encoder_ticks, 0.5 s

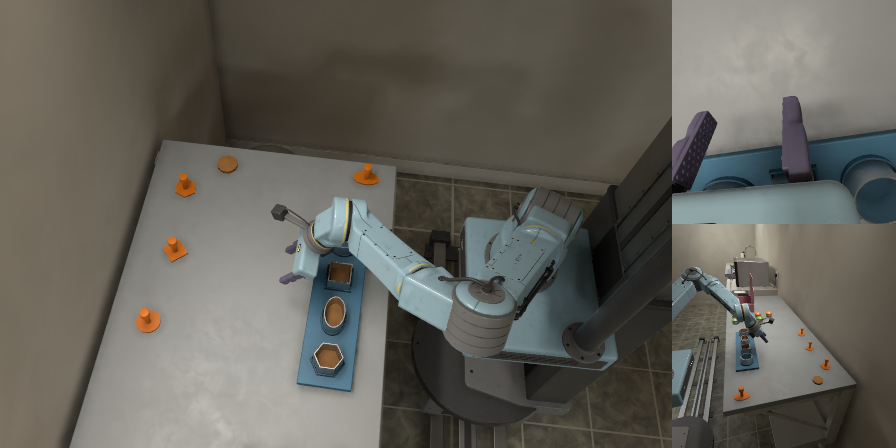R joints -64 63 -80 123 90 57 96, 575 82 85, 56 -4 -83, -5 -100 2, 59. Torso joints 467. Base. Camera 498 733 1276, -1 -52 -85, -99 -8 6
1321,2765,1141,3446,3076,2695,3142,59,467,0,0,2048

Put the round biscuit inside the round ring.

1538,2767,1183,3326,3032,2754,3063,59,467,0,0,2048
